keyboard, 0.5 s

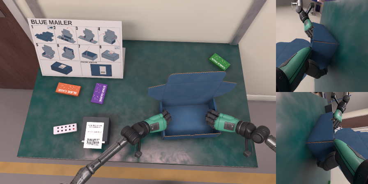R 352 1043 325, -11 77 63, -99 -14 -1, 31, tips 15 24 125, 21 69 126, 4 70 126, -13 70 122, -28 72 110. L 97 1037 322, 12 76 64, -99 15 1, 30, tips 15 -24 125, 21 -69 125, 4 -70 125, -13 -70 122, -28 -72 110. Base. Camera 1848, 0 91 40, 100 0 0

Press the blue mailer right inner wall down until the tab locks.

R> r30 L> r25 x1
